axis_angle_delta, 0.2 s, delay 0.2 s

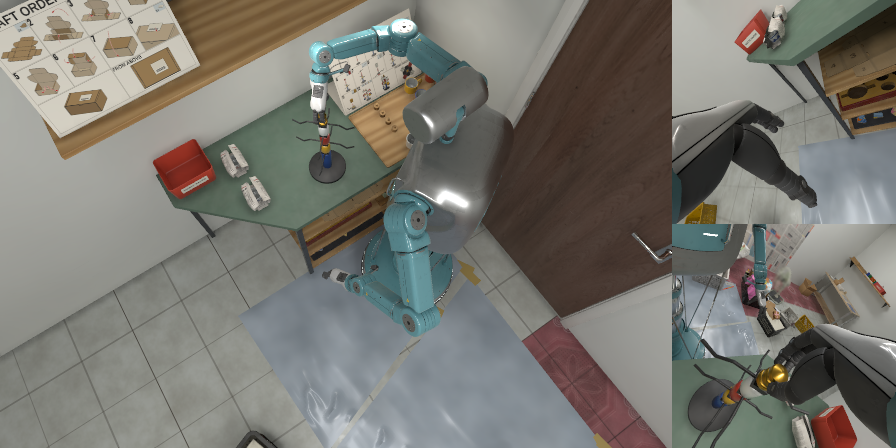R 474 -68 1166, 1 -2 -100, -24 97 -2, 24, tips 15 27 124, 25 66 125, 6 66 125. L 189 360 801, 0 0 -100, -100 0 0, 96, tips 15 12 123, 21 -106 124, 4 -106 125. Base. Camera -52 740 2586, 19 -31 -93, -89 -46 -3

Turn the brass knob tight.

right position: 0.0 0.0 0.0; rotation: 0.01 -0.02 -1.00 45.6; gripper: 0.9; thumb: 0.2 1.6 -0.5; index: -0.1 -0.9 -0.2; middle: -0.1 -0.8 -0.2
left position: 0.0 0.0 0.0; index: 0.0 0.0 0.0; middle: 0.0 0.0 0.0
base: 0.0 0.0 0.0
